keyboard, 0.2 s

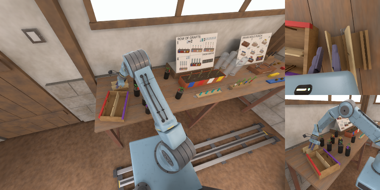R -219 570 587, -56 82 -14, -26 -1 97, 24. Camera 633, 0 77 64, 100 0 0

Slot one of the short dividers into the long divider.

> a2 f10 s4
